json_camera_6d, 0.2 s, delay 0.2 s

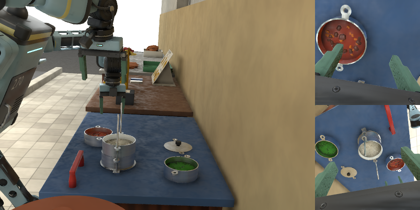R -160 -83 973, -3 88 48, -99 -9 11, 110. L -203 27 1451, -6 97 25, 97 0 22, 81. Base. Camera 540, 6 -97 -25
{"right": {"position": [-0.160, -0.083, 0.973], "rotation": [-0.137, 0.468, -0.873, -0.990, -0.091, 0.107], "gripper": 0.110}, "left": {"position": [-0.203, 0.027, 1.451], "rotation": [-0.215, -0.256, 0.942, 0.975, 0.001, 0.223], "gripper": 0.081}, "base": [0.000, 0.000, 0.000]}

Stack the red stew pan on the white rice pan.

{"right": {"position": [-0.160, -0.083, 0.973], "rotation": [-0.137, 0.468, -0.873, -0.990, -0.091, 0.107], "gripper": 0.110}, "left": {"position": [-0.200, 0.090, 1.442], "rotation": [-0.213, -0.258, 0.942, 0.975, 0.002, 0.221], "gripper": 0.032}, "base": [0.000, 0.000, 0.000]}
